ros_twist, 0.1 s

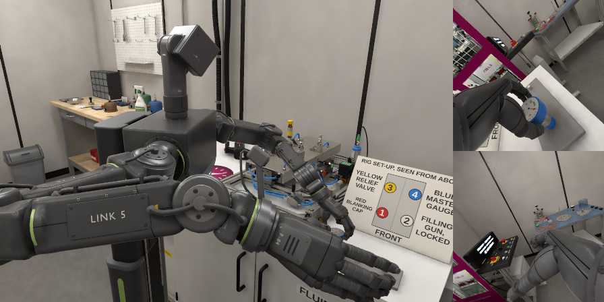R 454 -411 403, 67 61 -42, 67 -74 0, 81, tips 13 -10 103, 18 89 104, 3 90 105, -11 90 102, -24 88 86. L 521 119 84, 15 -8 -99, -87 46 -17, 52, tips 13 -7 104, 20 -71 105, 5 -71 105, -8 -34 55, -18 -33 50. Base. Camera 370 -769 650, -21 92 -33, 97 23 0

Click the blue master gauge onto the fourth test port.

right_twist: {linear: {x: 0.000, y: 0.000, z: 0.000}, angular: {x: 0.00, y: 0.00, z: 0.00}}
right_gripper: {position: 0.081}
right_thumb: {thumb_x: 0.000, thumb_y: 0.000, thumb_z: 0.000}
right_index: {index_x: 0.000, index_y: 0.000, index_z: 0.000}
right_middle: {middle_x: 0.000, middle_y: 0.000, middle_z: 0.000}
right_ring: {ring_x: 0.000, ring_y: 0.000, ring_z: 0.000}
right_little: {little_x: 0.000, little_y: 0.000, little_z: 0.000}
left_twist: {linear: {x: 0.000, y: 0.000, z: 0.000}, angular: {x: 0.00, y: 0.00, z: 0.00}}
left_gripper: {position: 0.045}
left_thumb: {thumb_x: 0.000, thumb_y: 0.042, thumb_z: 0.010}
left_index: {index_x: 0.000, index_y: 0.025, index_z: 0.000}
left_middle: {middle_x: 0.000, middle_y: 0.016, middle_z: 0.000}
left_ring: {ring_x: 0.000, ring_y: 0.000, ring_z: 0.000}
left_little: {little_x: 0.000, little_y: 0.000, little_z: 0.000}
cmd_vel: {linear: {x: 0.000, y: 0.000}, angular: {z: 0.00}}
